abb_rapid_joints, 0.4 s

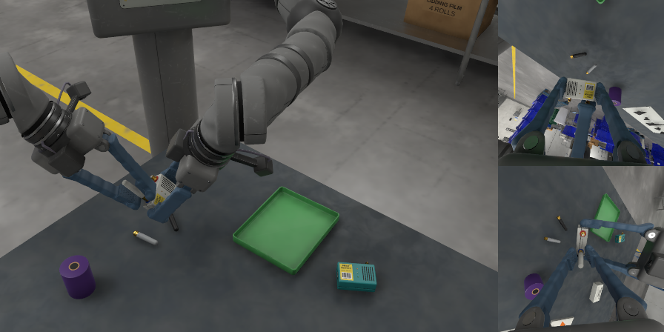R joints 92 45 -97 93 -81 65 -146, 584 -106 132, 7 60 -80, 19 78 60, 17. L joints 79 4 -71 49 -115 117 76, 573 -67 111, -38 -41 -83, 89 -39 -22, 59. Camera 1153 -84 653, -74 20 -65, 26 97 1
T_ROB_R: MoveAbsJ [92.3,45.2,-97.2,93.3,-81.5,64.8,-146.4], vmax, fine, tool0;
T_ROB_R: g_MoveTo 16.8;
T_ROB_L: MoveAbsJ [78.8,4.0,-71.2,49.1,-115.3,117.0,76.2], vmax, fine, tool0;
T_ROB_L: g_MoveTo 58.5;

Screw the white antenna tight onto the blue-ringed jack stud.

T_ROB_R: MoveAbsJ [92.0,45.1,-96.9,93.1,-81.6,65.2,-152.7], vmax, fine, tool0;
T_ROB_R: g_MoveTo 0.0;
T_ROB_L: g_MoveTo 44.8;
